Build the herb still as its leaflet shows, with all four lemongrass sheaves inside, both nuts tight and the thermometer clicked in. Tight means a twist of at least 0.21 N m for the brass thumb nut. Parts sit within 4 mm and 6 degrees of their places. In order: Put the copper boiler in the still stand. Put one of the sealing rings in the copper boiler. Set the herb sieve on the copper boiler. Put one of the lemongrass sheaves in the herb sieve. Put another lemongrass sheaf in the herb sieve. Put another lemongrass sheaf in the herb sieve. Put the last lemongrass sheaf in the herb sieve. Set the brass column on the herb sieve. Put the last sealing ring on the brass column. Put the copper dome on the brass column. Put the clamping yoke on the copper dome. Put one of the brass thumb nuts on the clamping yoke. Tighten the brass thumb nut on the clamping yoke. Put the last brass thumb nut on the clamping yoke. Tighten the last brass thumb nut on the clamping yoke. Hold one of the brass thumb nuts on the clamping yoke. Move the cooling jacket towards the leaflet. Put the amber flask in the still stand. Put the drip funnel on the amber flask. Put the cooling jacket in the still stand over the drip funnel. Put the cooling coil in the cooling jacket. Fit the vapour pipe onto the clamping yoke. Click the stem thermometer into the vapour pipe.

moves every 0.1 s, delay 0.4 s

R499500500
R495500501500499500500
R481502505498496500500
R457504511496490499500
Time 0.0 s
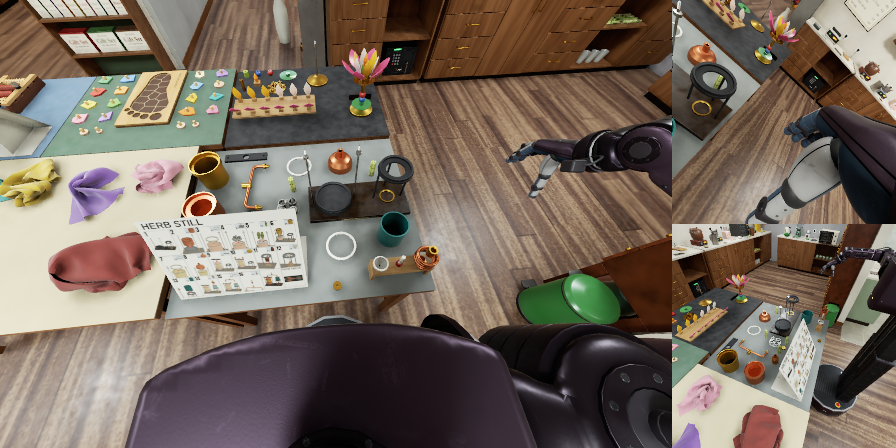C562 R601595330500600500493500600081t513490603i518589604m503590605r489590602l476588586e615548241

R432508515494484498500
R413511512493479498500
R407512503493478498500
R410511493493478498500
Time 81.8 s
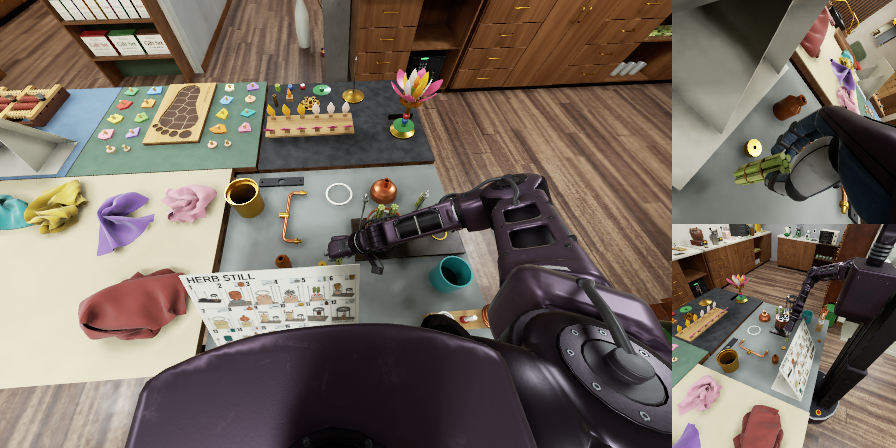C562 R502665308499598518400500494017t512525604i521554606m505555605r492535548l482534543e578578298

R542466507499513500500
R534466519499513500500
R525466532499513500500
R511472543499513500500
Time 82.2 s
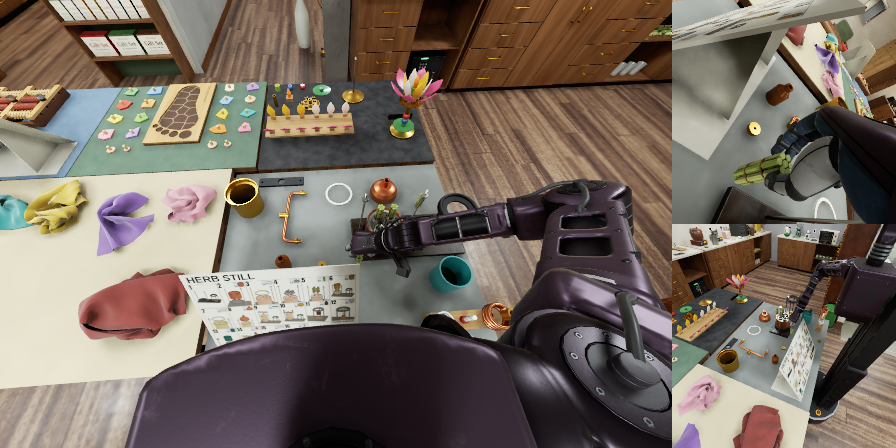C562 R521652307501599516401499513017t512525604i521554606m505555605r492536547l482535543e597567285

R501481548499513500500
R496499538499510500500
R496514524500507500500
R498514510
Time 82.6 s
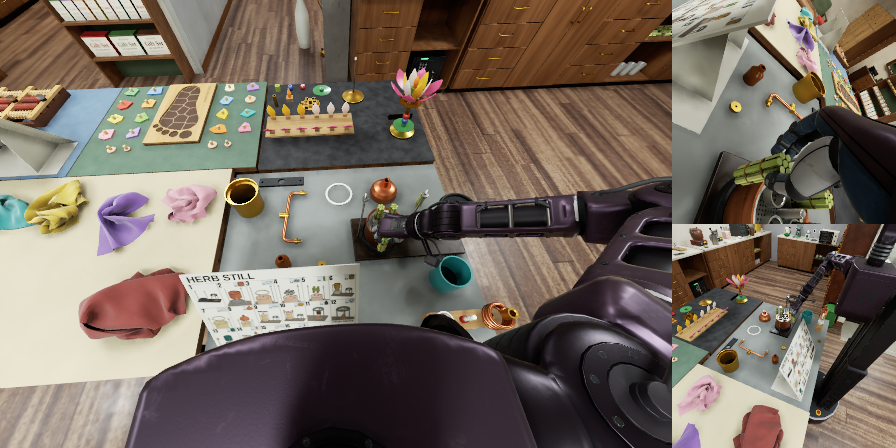C562 R535638317503599515405498531017t512525604i521554606m505555605r492536547l482535543e603554282

hold
hold
hold
R499503498
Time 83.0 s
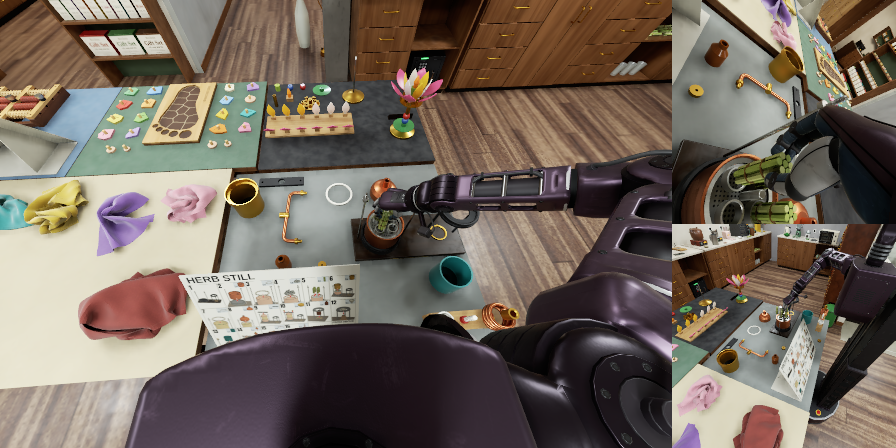C562 R534638329505599513410499543017t512525604i521554606m505555605r492536547l482535543e599555287

R500506497501500501500
R500508498
R500509499
R499509499
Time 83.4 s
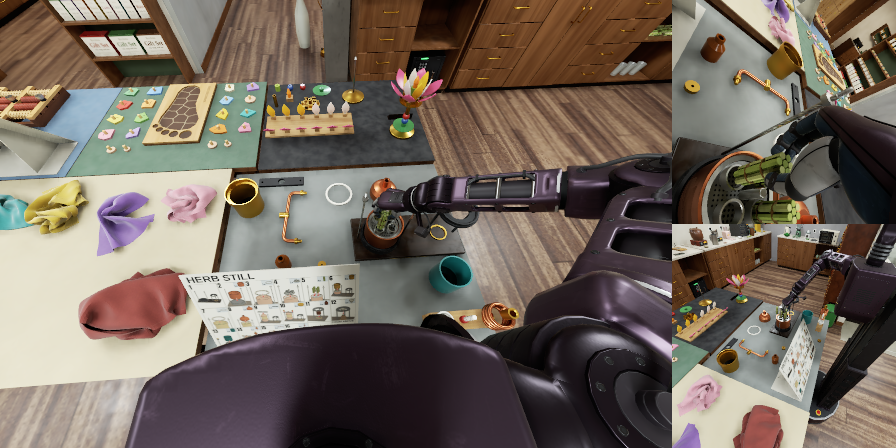C562 R534639330505599514410498544017t512525604i521554606m505555605r492536547l482535543e598556287

R498509499
R499508500
R499508500
Rt500512497
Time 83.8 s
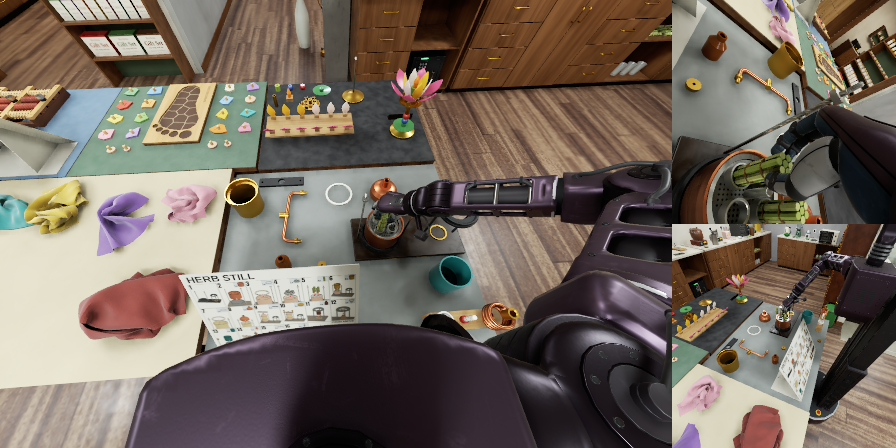C562 R535642330504599514410497544017t512525604i521554606m505555605r492536547l482535543e598559287

hold
R500501500
hold
Rt501509497i499495498m500496498
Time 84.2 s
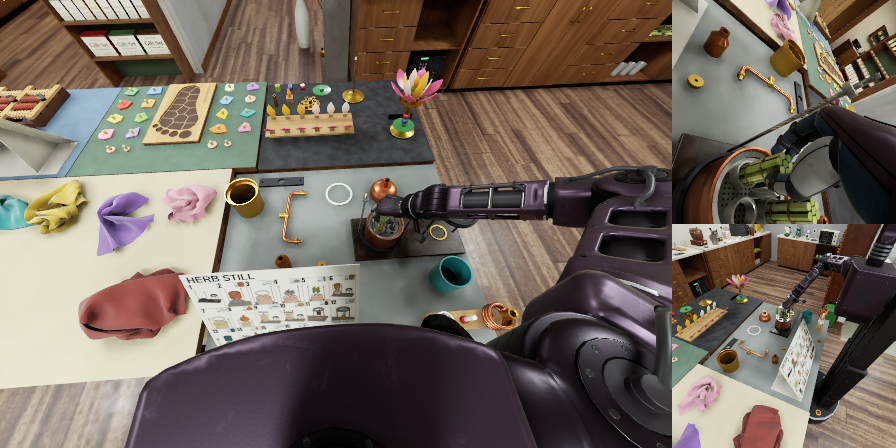C562 R534646330504599514410497544017t512525604i521554606m505555605r492536547l482535543e598561287

Rt500503499i500498499m500499499
Rt500499500i500501500m500501500
Rt500497500i500503500m500503500
Rt500495500i500505500m500505500
Rt501495500i499506500m500505500r500500501l500500502
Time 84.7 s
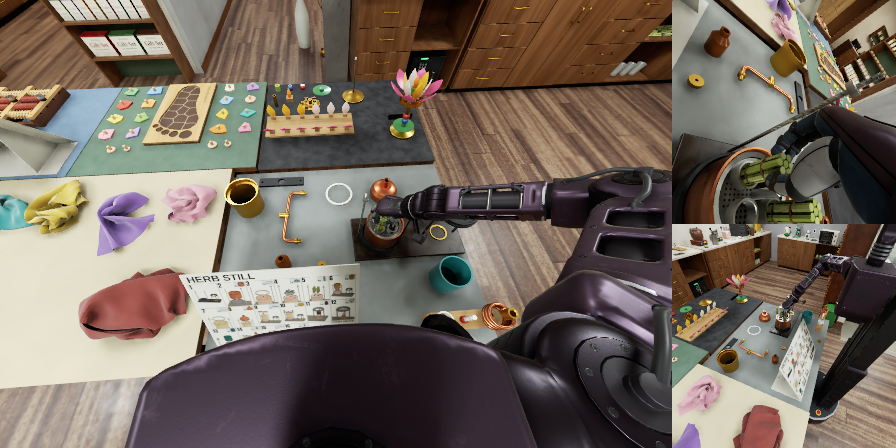C562 R534646330504599514410497544018t512524604i521553605m505555605r492536547l482535543e597562287

Rt501497500i499504500m500502500r500498505l500499503
Rt501500500r500499504l501498505
hold
Ri500499500r500499503l500500502
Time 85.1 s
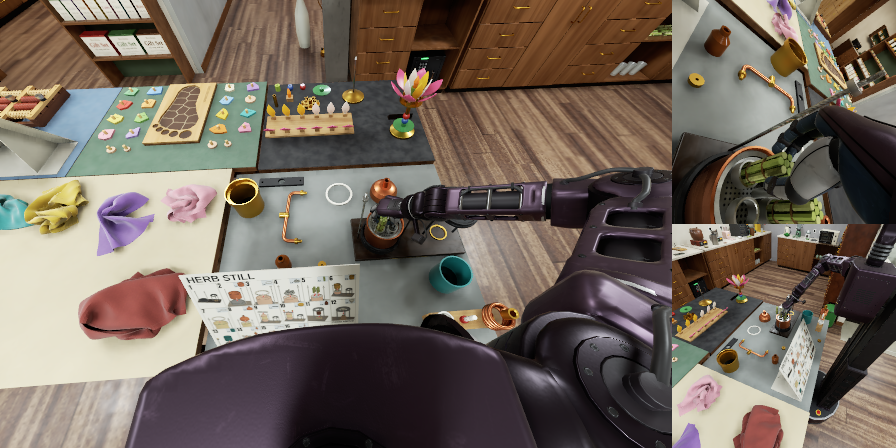C562 R535647330504599514410497544026t511520604i521557605m505559605r492536547l482535543e597562287

Rl500500502
Rr500499503
hold
R499496499500501500500t500495500i500505500m500505501l500500501
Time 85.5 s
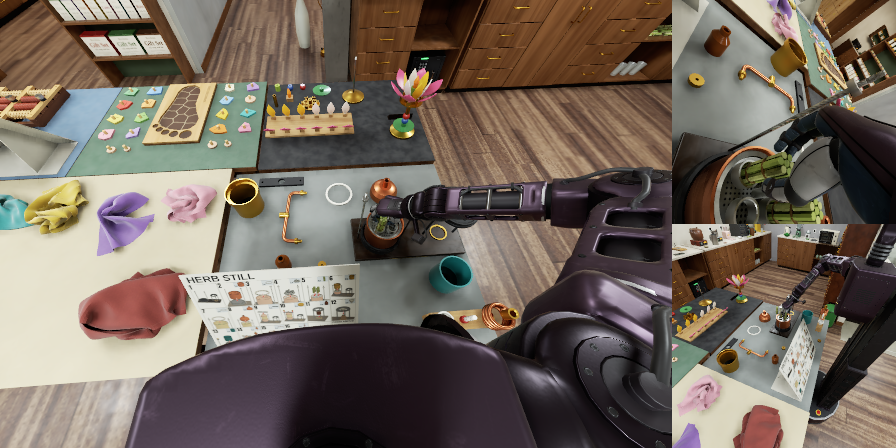C562 R534647330504599514410497544029t512519604i520560605m505560605r492534552l482533548e597562287

R500478500500504500500
R502458502500508499500
R506451507500513499500m500501500
R512453512500518500500
R516458516500520500500
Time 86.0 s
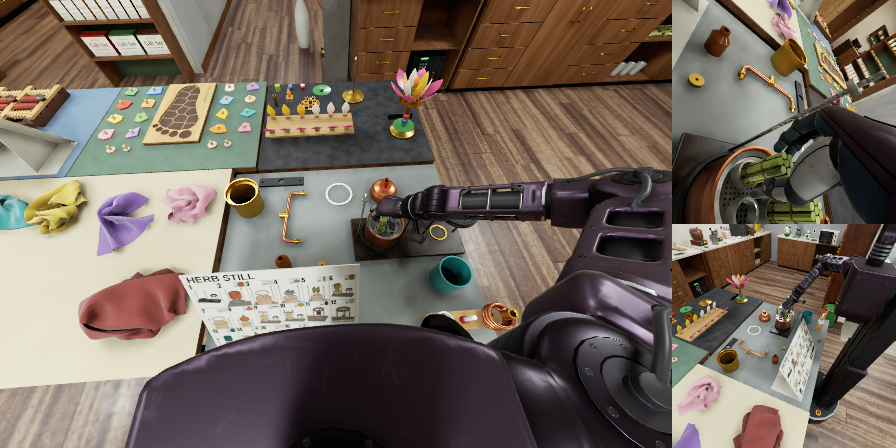C562 R534646330504599514410497544030t512518604i520560605m505561605r492533555l482533550e598562287

R519460519500520499500
R520461521500520499500
R520461522500520499500
R520461521500520499500
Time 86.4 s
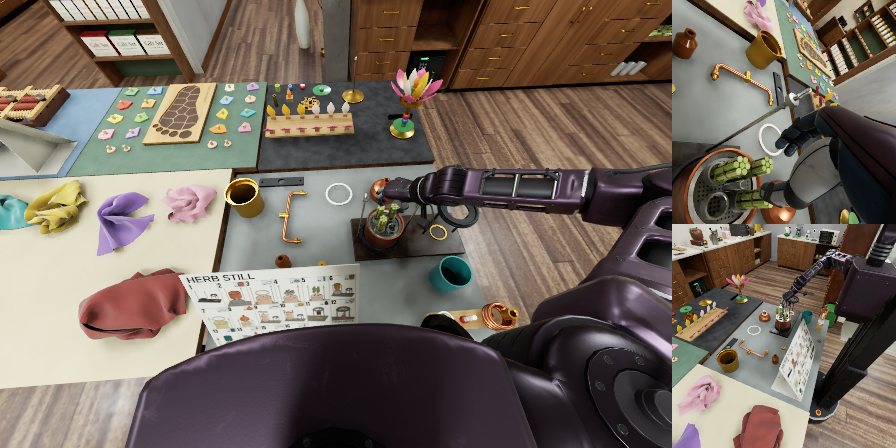C562 R538628333507599513420498560038t512514604i520564605m505565606r492533555l482533550e603554281

R521461521500520499500
R521462521500520499500e498484502
R521462522500520499500
R521461522500521499500
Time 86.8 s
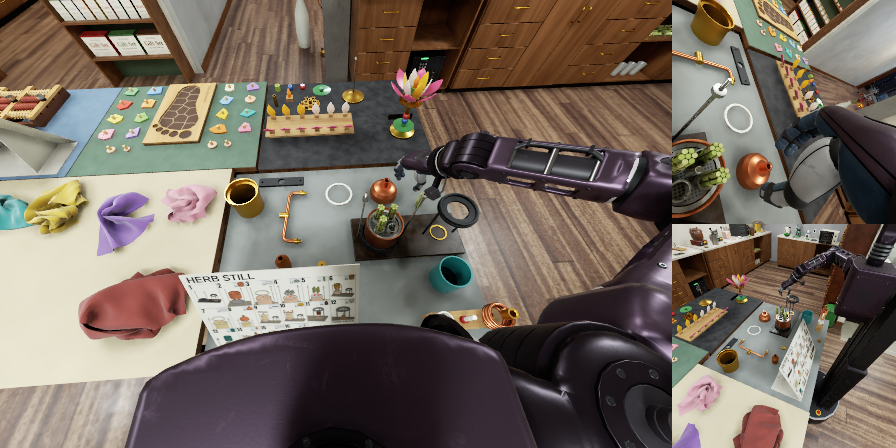C562 R548609343512599510443498582038t512514604i520564605m505565606r492533555l482533550e605548278

R520461521500521499500
R521461521500520499500
R519463520500519499500
R511477512500512500500
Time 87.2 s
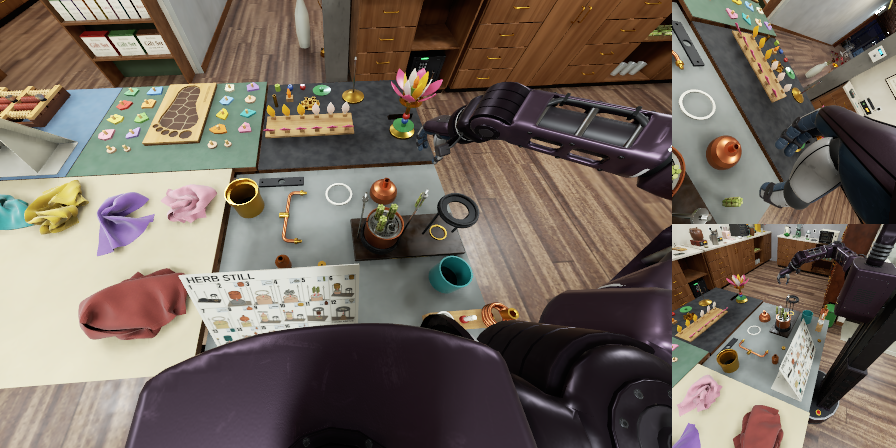C562 R557593352515599506470499595038t512514604i520564605m505565606r492533555l482533550e604542279

R503491504
hold
hold
hold
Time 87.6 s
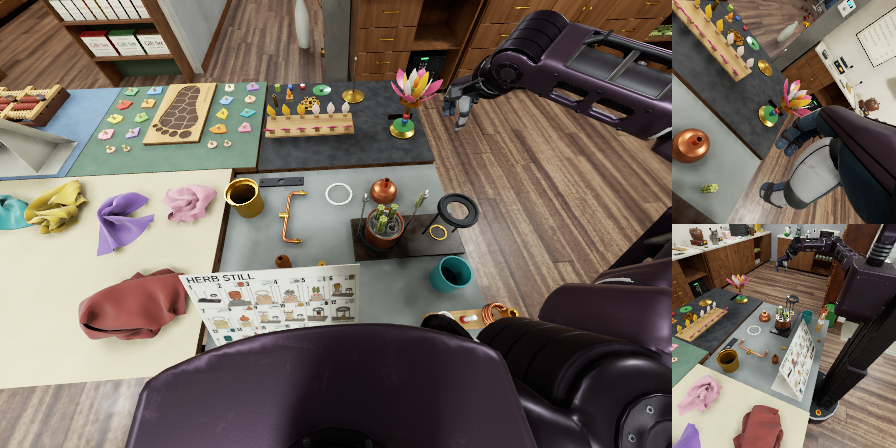C562 R565579359516599501495499600038t512514604i520564605m505565606r492533555l482533550e602537282

R499503499e500501499
R499508499e500506499
R499513499e500513500
R499518499e500518500
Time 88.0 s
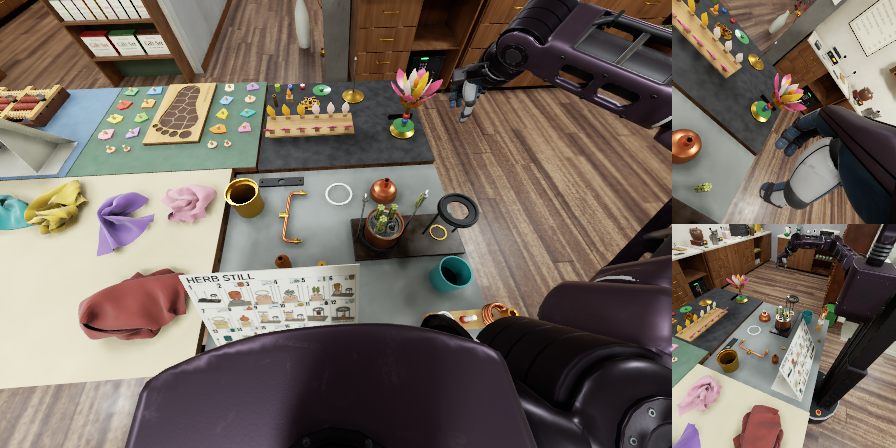C562 R566577361516599501499499600038t512514604i520564605m505565606r492533555l482533550e601537283

R499523499e501523499
R499528499e501526500
R499522499e501521499
R499520499e500520500
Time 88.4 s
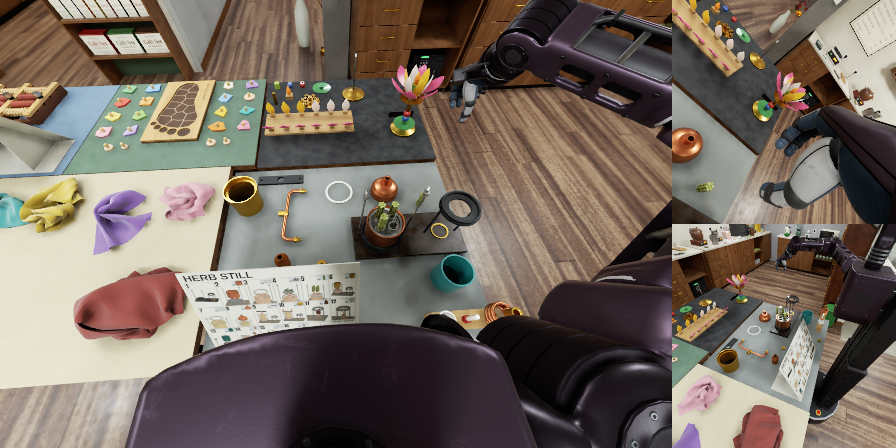C562 R566577361516599501498499600038t512514604i520564605m505565606r492533555l482533550e601535283

R498520499e500521500
R498520499e500521500
R499520499e500521500
R499519499e500521500
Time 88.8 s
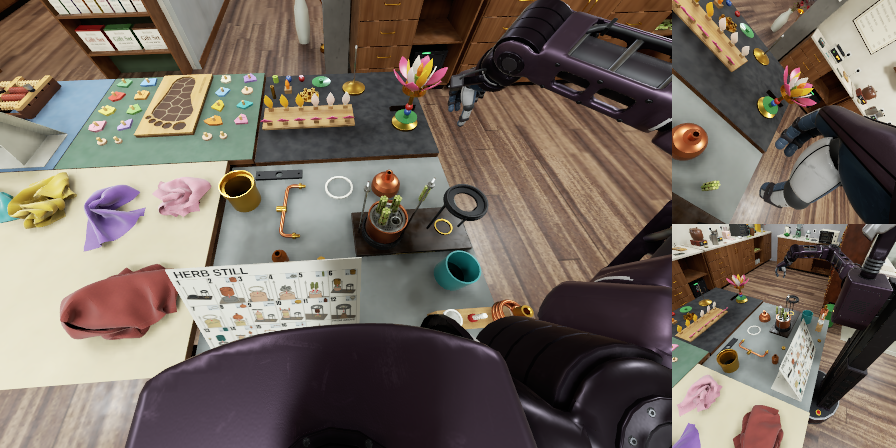C562 R567579360516599501498499600038t512514604i520564605m505565606r492533555l482533550e601537283

R499521499e500521500
R499520499e500521500
R499520499e500521500
R499518499e500521500
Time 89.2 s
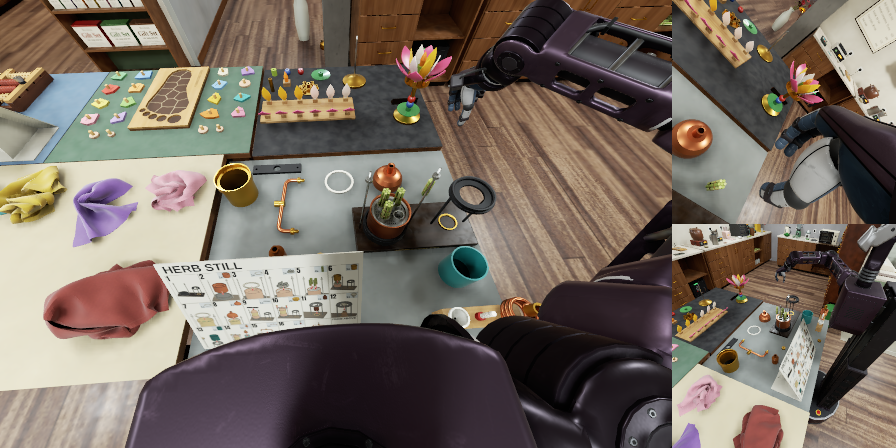C562 R566579360516599501498500600038t512514604i520564605m505565606r492533555l482533550e601537283

R499520499e500522500
R499520499e500521500
R499521499e500521500
R499521499e500521500
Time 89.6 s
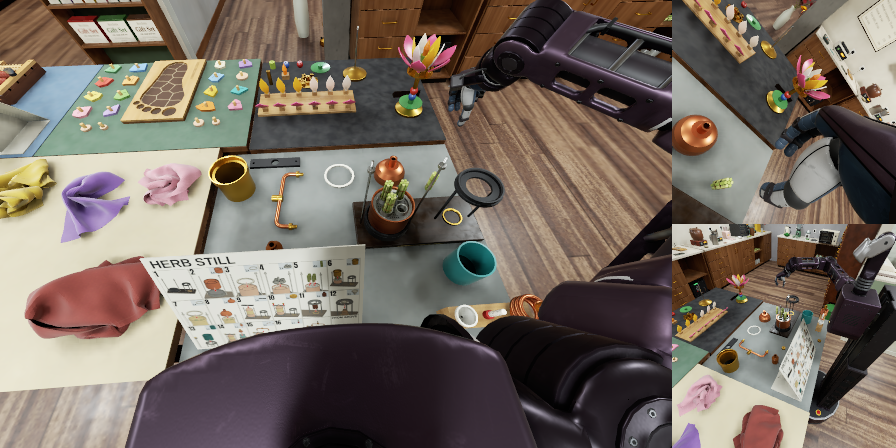C562 R566579360516599501498499600038t512514604i520564605m505565606r492533555l482533550e601535283

R499520499e500521500
R499519500e500521500
R499516500e500520500
R499511499e500516500
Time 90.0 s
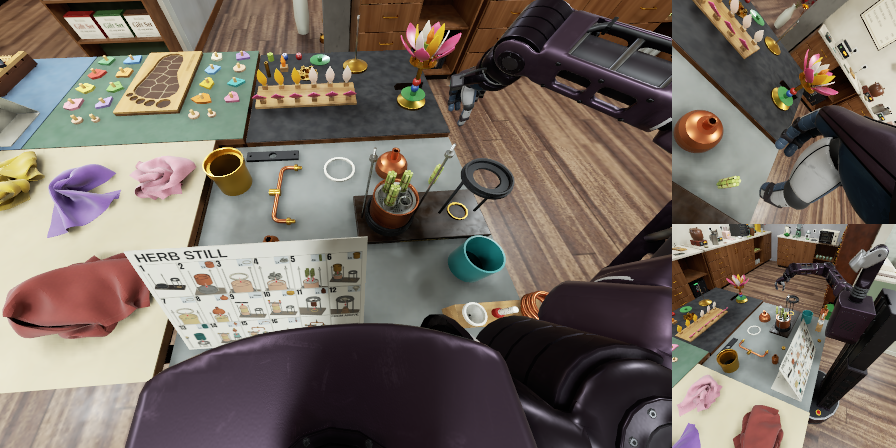C562 R566579360516599501498499600038t512514604i520564605m505565606r492533555l482533550e601537283

R499505499e500509499
hold
hold
hold
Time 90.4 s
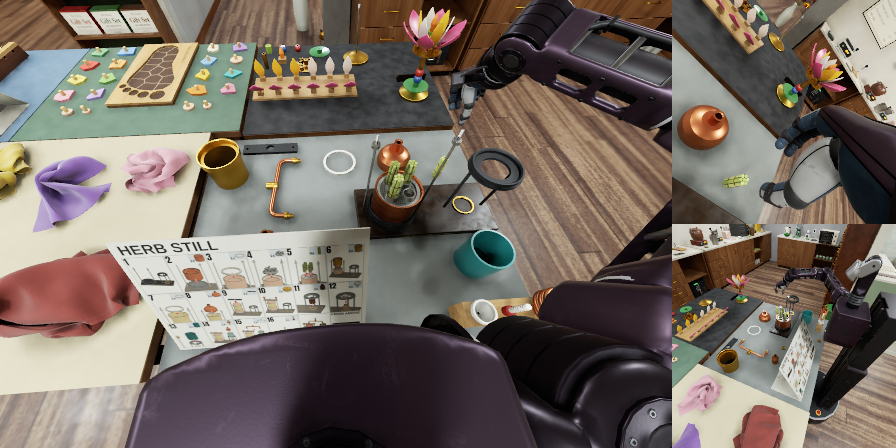C562 R566578361516599501498499600038t512514604i520564605m505565606r492533555l482533550e601536283

hold
R505513503501507501500
R510525508501515503500
R513531511501518503500
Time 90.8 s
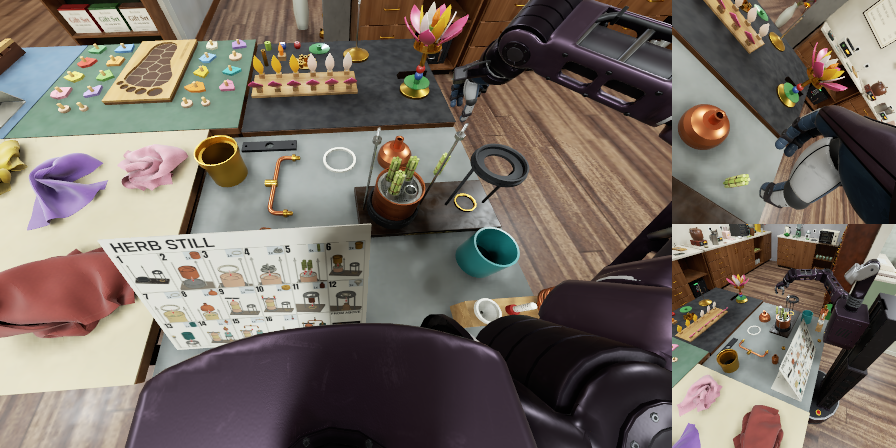C562 R567577361516599501498499600038t512514604i520564605m505565606r492533555l482533550e601535283

R513531511501518503500
R513531510502518504500
R513530510502518504500
R513530510502518503500
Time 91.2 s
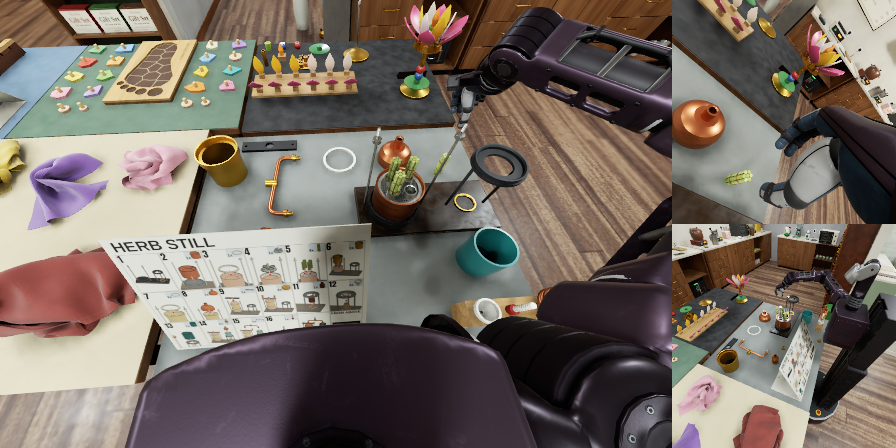C562 R570585363513599499515499599038t512514604i520564605m505565606r492533555l482533550e600538285

R514531510502518503500e492510510
R513530509502518503500
R513530509502518503500
R510530508501515503500
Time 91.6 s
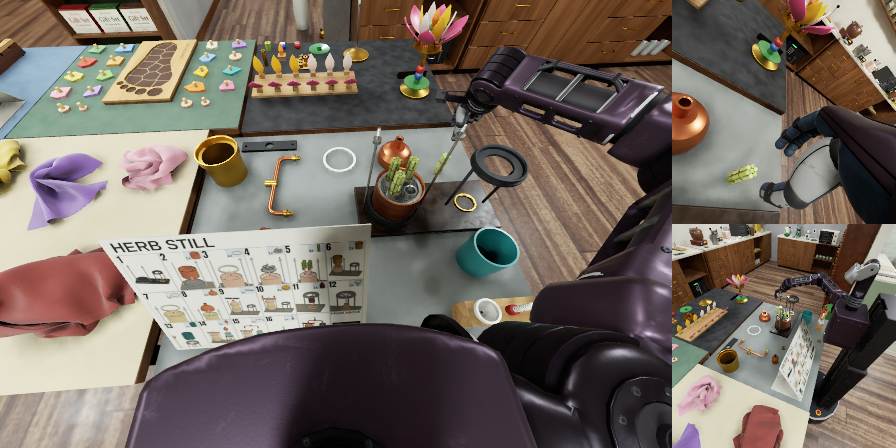C562 R575597367507600498538499593038t512514604i520564605m505565606r492533555l482533550e598542288

R507528506501511502500
R504518502501506501500
hold
hold
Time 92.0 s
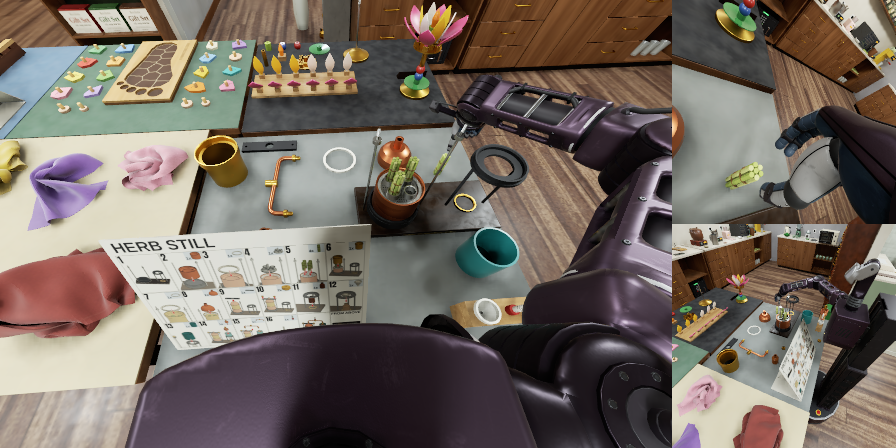C562 R581612372502600499562500579038t512514604i520564605m505565606r492533555l482533550e593549294

hold
hold
hold
R499507500
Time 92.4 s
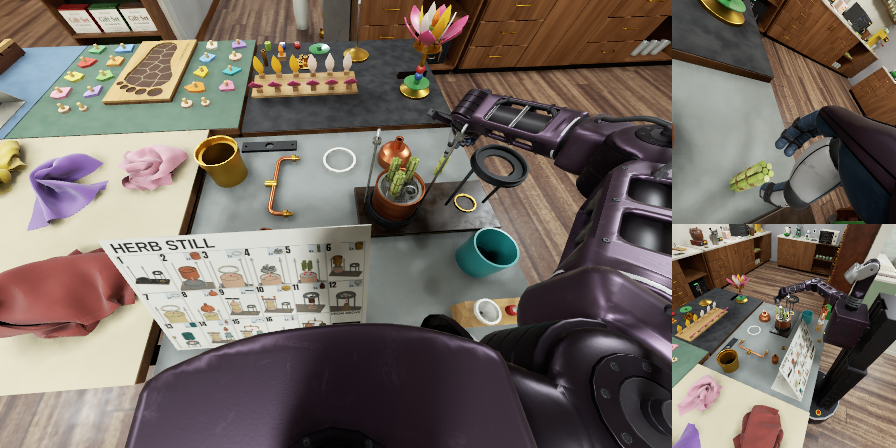C562 R582617373500600500566500575038t512514604i520564605m505565606r492533555l482533550e592552295

R499515500
R498517500
R499514499
R499511499
R499507499
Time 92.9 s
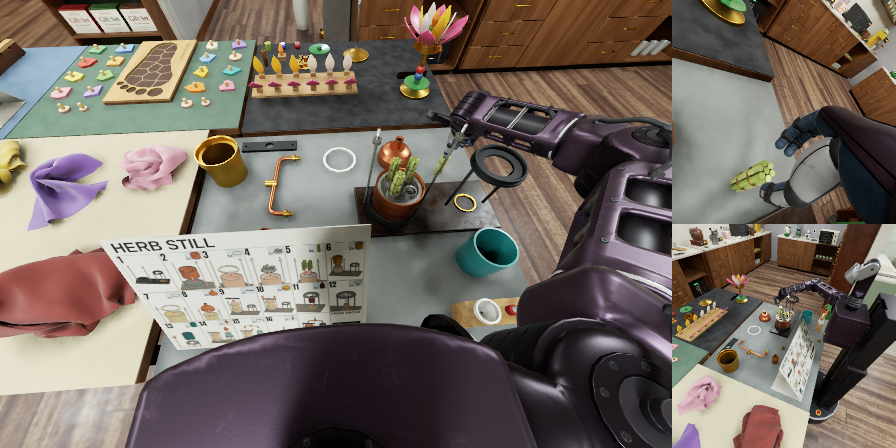C562 R582618373501600500566500575038t512514604i520564605m505565606r492533555l482533550e592552295

hold
R499500499
hold
hold
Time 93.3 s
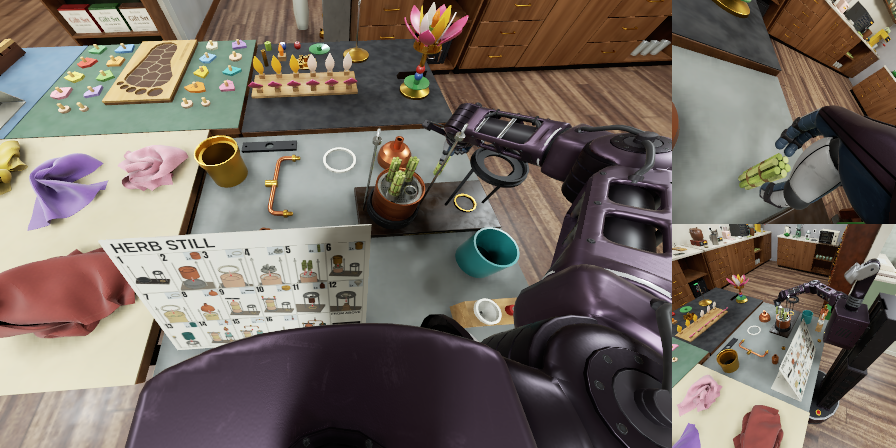C562 R582625373501600500566500575038t512514604i520564605m505565606r492533555l482533550e590556296

Rt500505500i500495500m500494500
hold
Rt500505500i500495500m500494500
Rt500504500i500495500m500494500
Rt500504500i500495500m500494500
Rt500504500i500494500m500494500
Rt500505500i500494500m500494500
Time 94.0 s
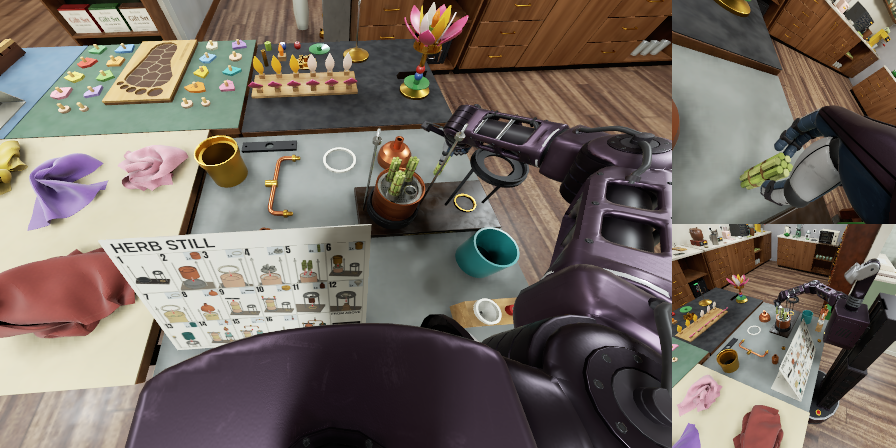C562 R582625373501600500566500575029t512518604i520560605m505560606r492533555l482533550e590556296

Rt500499500i500494500m500499499
Rt500502499i500499499m500497498
Rt501508498i500498499m500496498l500500499
Rt501514496i499497498m500494498r500500498l500500498
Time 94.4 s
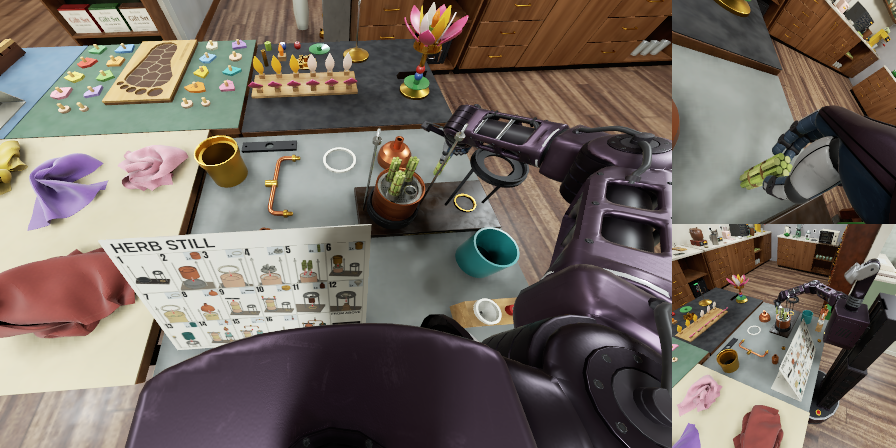C562 R582625373501600500566500575020t513522605i520555606m505554606r492533555l482533550e590556296

Rt501511498i499497499m500495499l501500498
R500497499i499496499r500500497l501500498
R499494499m499494498l501500498
R499486499r500500498e503492498
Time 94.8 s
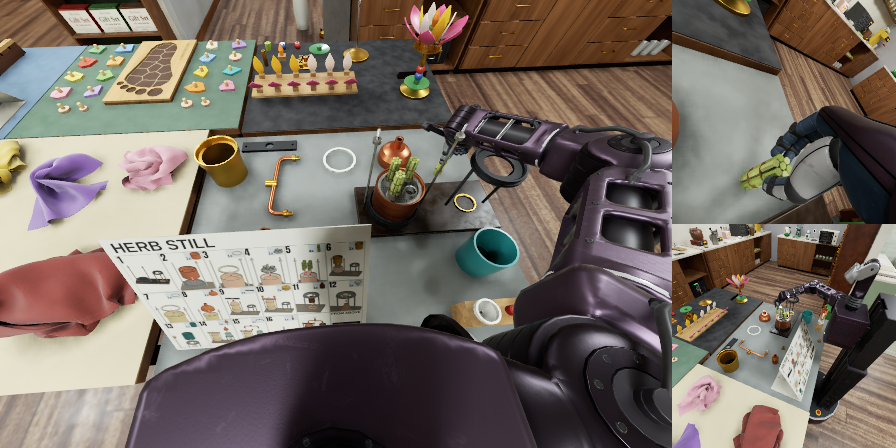C562 R582625373501600500566500575019t513521605i520552605m505552605r492533555l482533550e590556296

R500475499r500500498l500500498e505487497
R500475499r500500498e505487496
R499486499500500501500r500500498l500500498
Rr500500498
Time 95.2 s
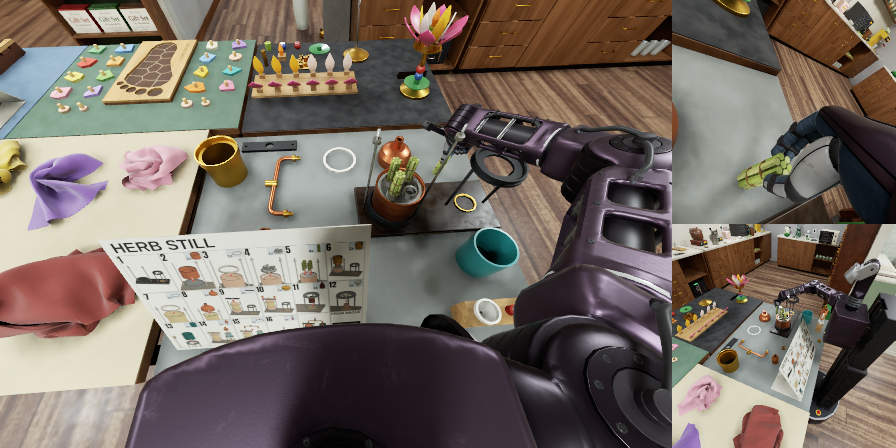C562 R582623373500600500566500575018t513523605i520552605m505553606r492533552l483533547e591555296

hold
hold
R492481492500492499500
R486462485500485499500r499501499l500501499
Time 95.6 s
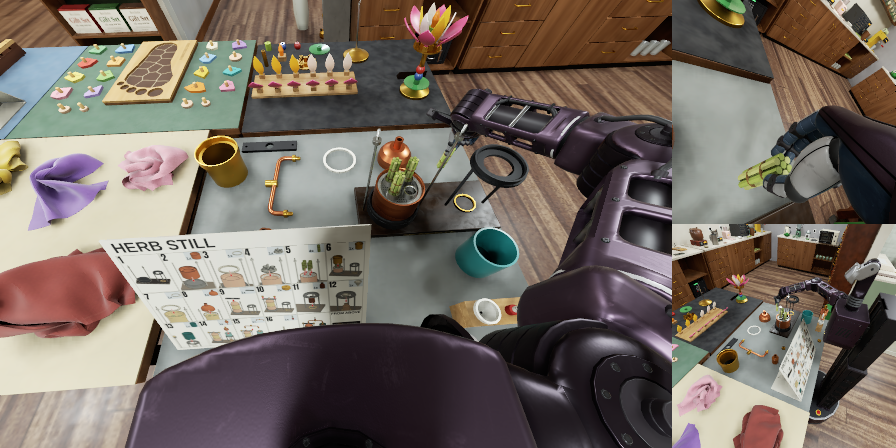C562 R582616373500600500566500575017t513522605i520552605m505552606r492533550l482533545e592551295

R483452481501481500500t500511497i499495498
R483453481500481500500t500512497i499494498m500494497
R483453481500481500500t500513496m500493497r500501499l500501499e514482481
R483454481499481500500e512483482
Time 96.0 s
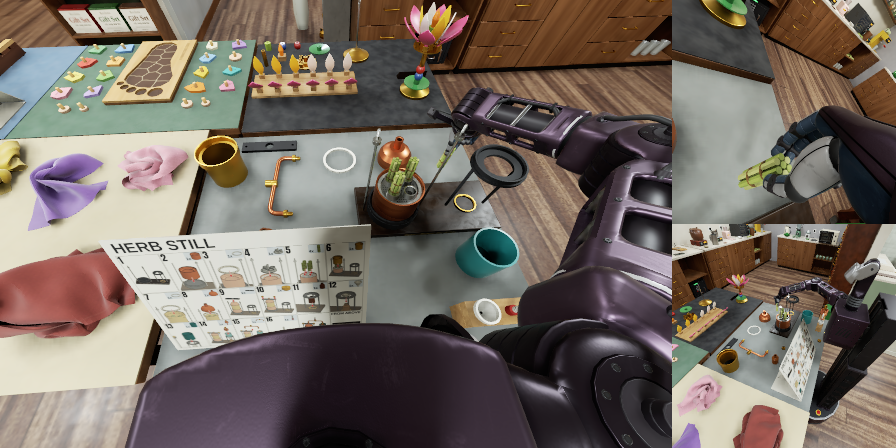C562 R580612371500600500560500580017t513523605i520552605m505552606r492533549l482533544e595548291

R483454481499480500500r500501500e511485482
R484456482500482500500r500501500
R489471488500488500500
hold
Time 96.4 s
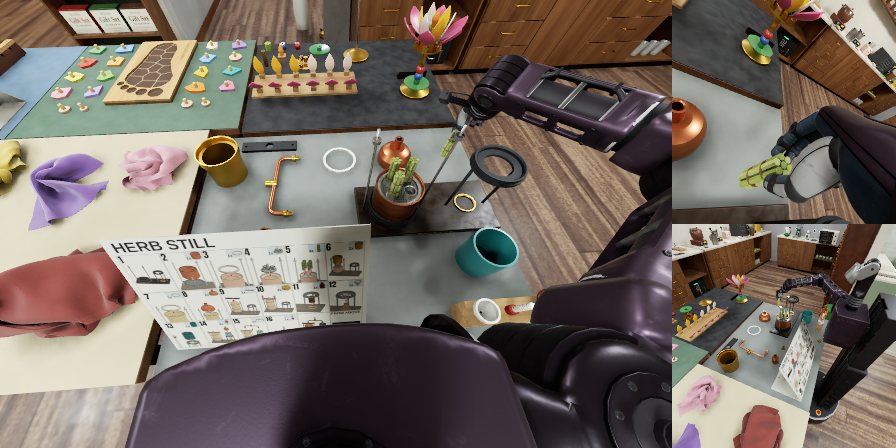C562 R574592364501600501537499593017t512523604i520552605m505552606r492534547l482535543e602541283

hold
hold
R499499500
R499498499
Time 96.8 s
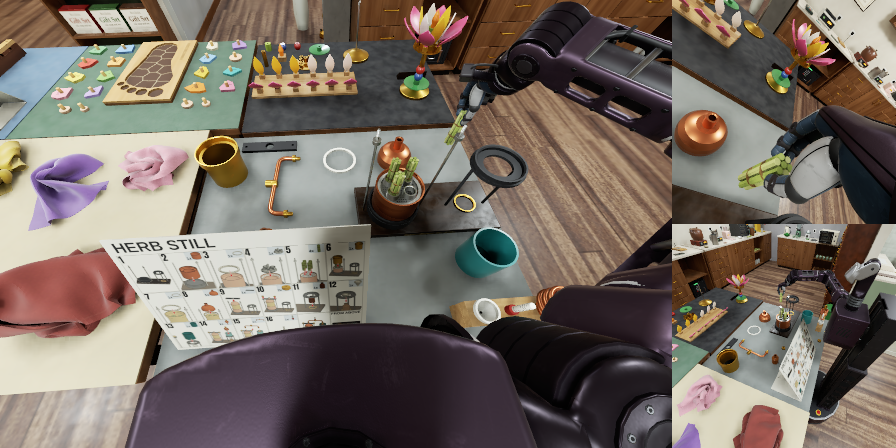C562 R569578358501600501517499599017t512523604i520552605m505552606r492535547l482535543e604538279

R499494499e500494500
R499486499e500486499
R499479499e500482500
R499476499e500480500
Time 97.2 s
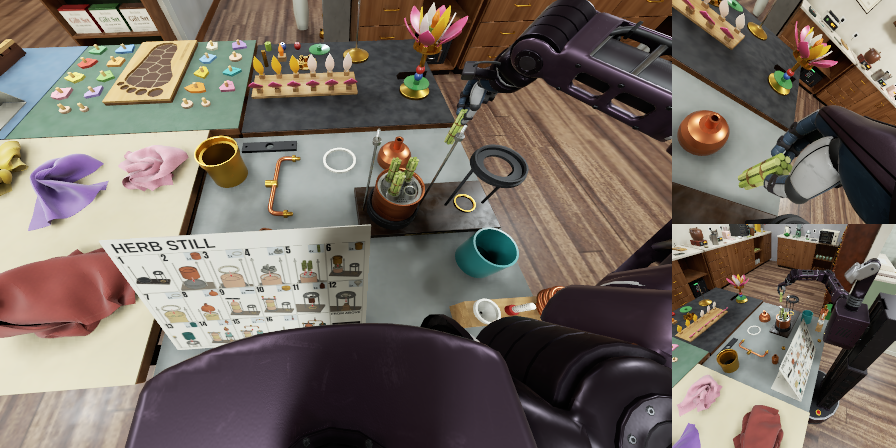C562 R569578359500600500517499599017t512523604i520552605m505552606r492535547l482535543e604538279

R499480499e500480500
R499487499e500485500
hold
R499499500
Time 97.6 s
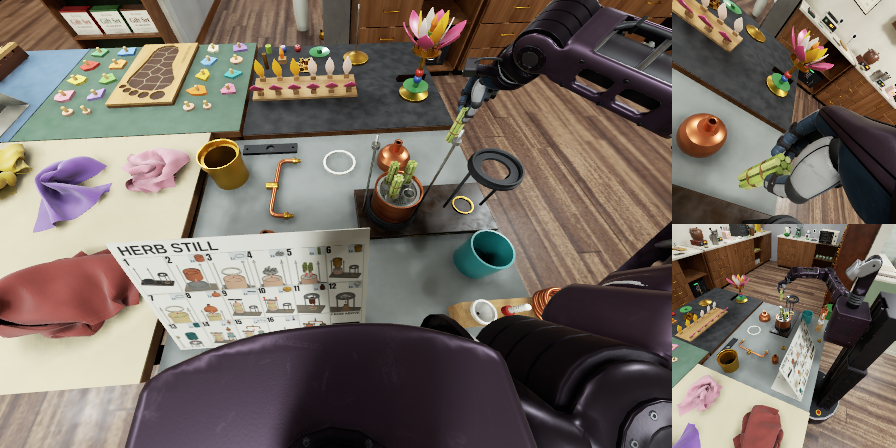C562 R569577358500600501517499599017t512523604i520552605m505552606r492535547l482535543e604536279

hold
hold
hold
R481496497500492499500
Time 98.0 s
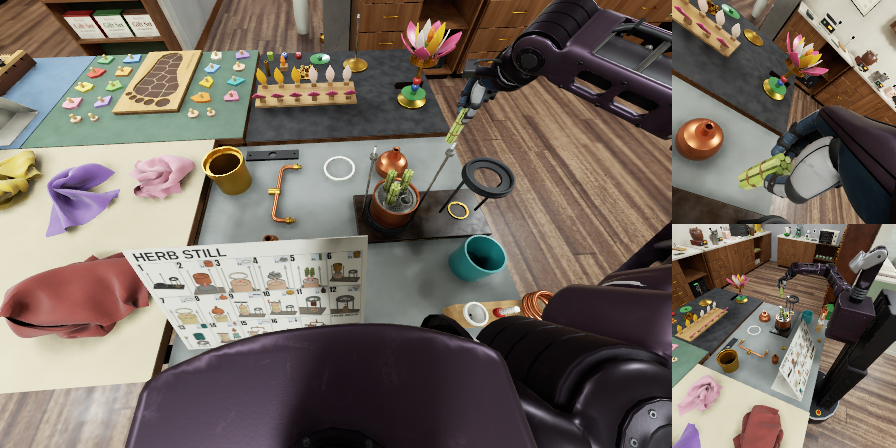C562 R569578358501600500517499599017t512523604i520552605m505552606r492535547l482535543e604538279

R463494495500485499500
R454494493500482500500
R455494492500481500500
R456493488500481500500
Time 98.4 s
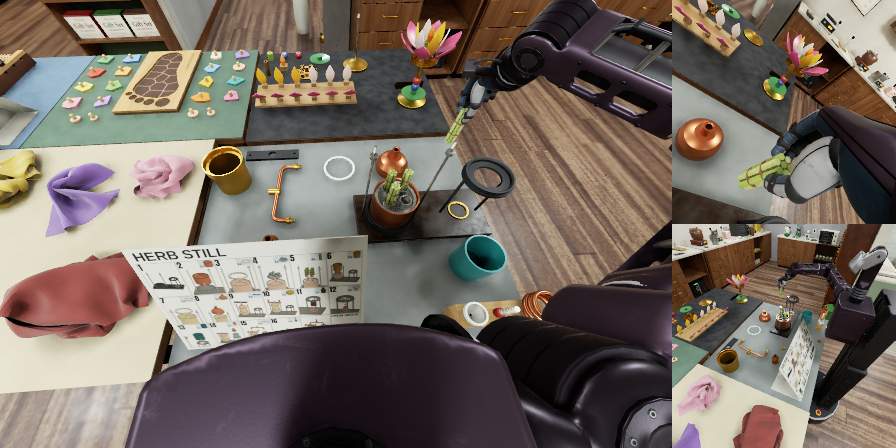C562 R568578358501600500516499599017t512523604i520552605m505552606r492535547l482535543e604538279

R460493483500481500500e494492506
R470493474500481500500e502494496
R481493465500481500500
R496499460500481500500
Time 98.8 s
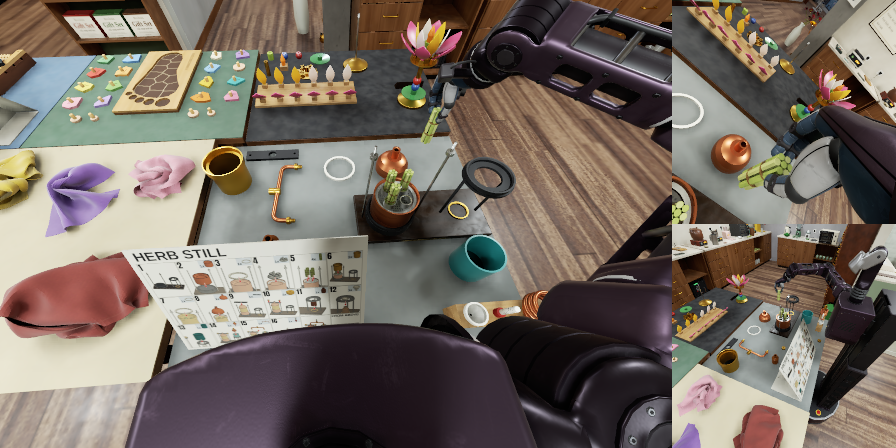C562 R548575355501600501486499599017t512523604i520552605m505552606r492535547l482535543e600536285

R508508461500481500500
R511521468499481500500
R509532477499482500500
R505540486499482500500
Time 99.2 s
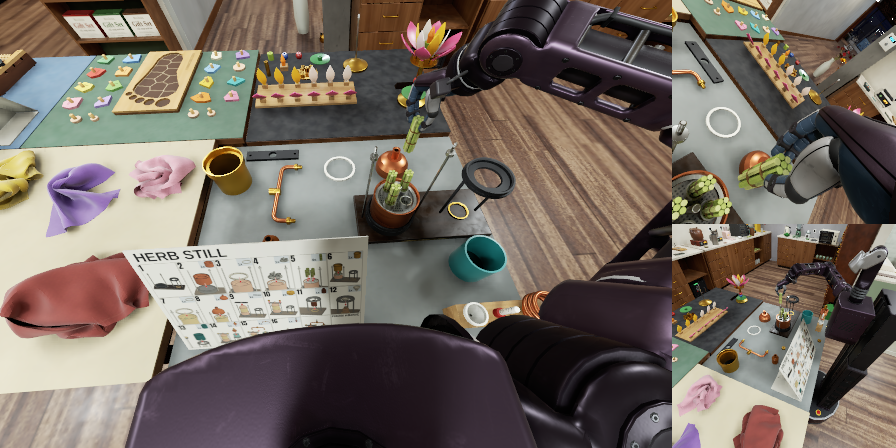C562 R540574342502600502460499591017t512523604i520552605m505552606r492535547l482535543e603536280

R502543492500482500500
R501541497500485500500
R500535499500490500500
R499520499500495500500
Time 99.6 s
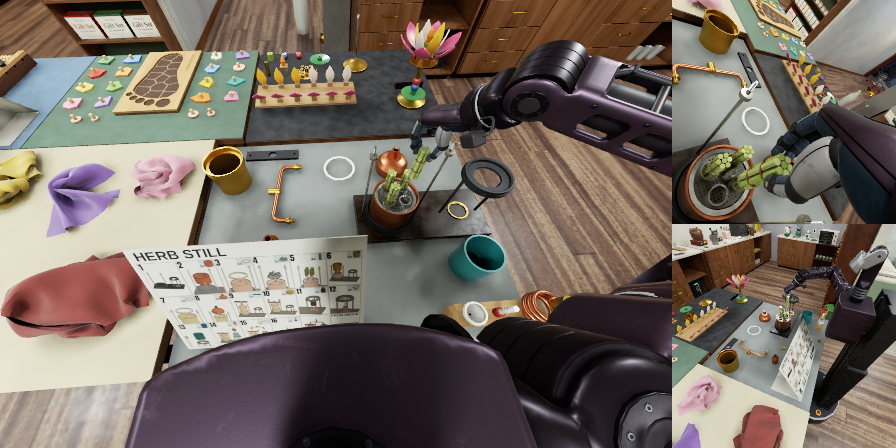C562 R544586332502600502437500577017t512523604i520552605m505552606r492535547l482535543e609543271

R499506499500498500500
R499500499
hold
R499500500
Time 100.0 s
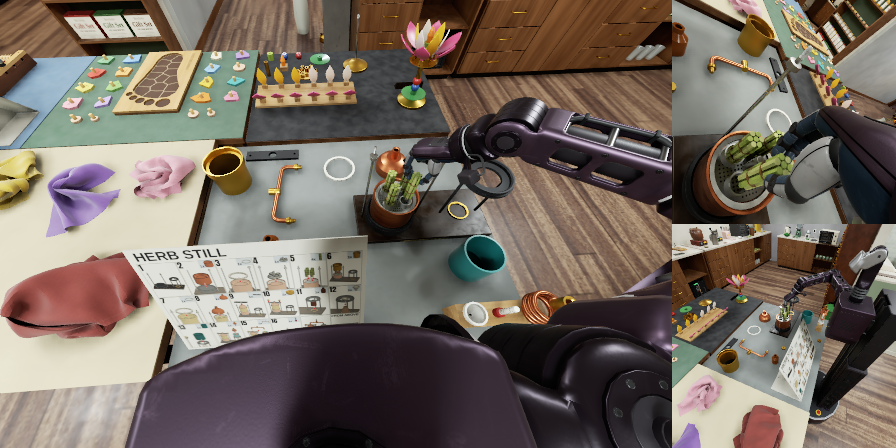C562 R544600331501600502425500566017t512523604i520552605m505552606r492535547l482535543e609547270

R499503500
R500506499500500501500
R500508499
R500509499
R499509500
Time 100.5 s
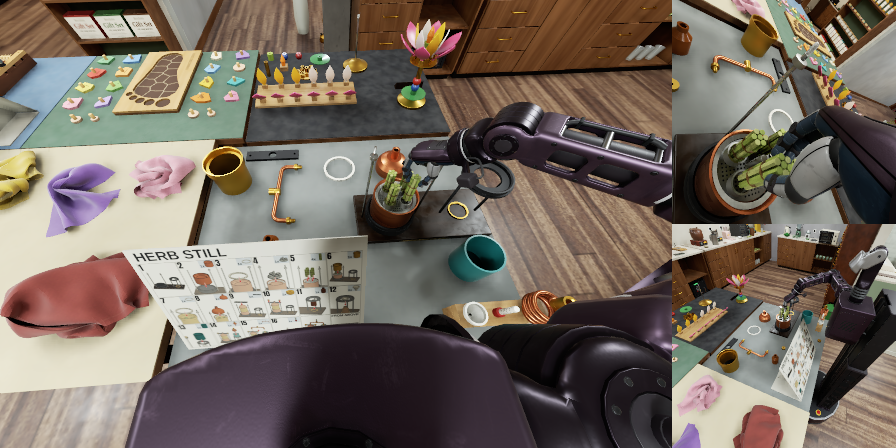C562 R544600331501600502425500566017t512523604i520552605m505552606r492535547l482535543e609547271

R499508500
R499509500e499500503
R499508500e499499502
R499505500
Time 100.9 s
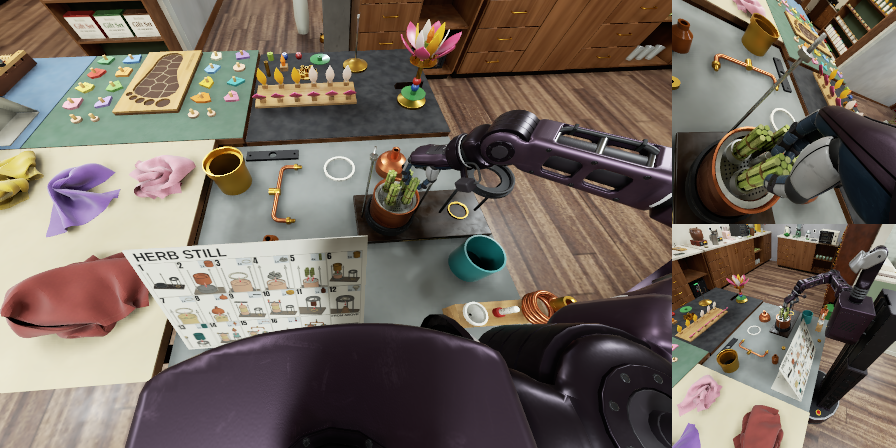C562 R544604331500600502425499566017t512523604i520552605m505552606r492535547l482535543e609548270

hold
hold
Rt500506499i500497499m500497499
Rt500500501i500499500m500499500
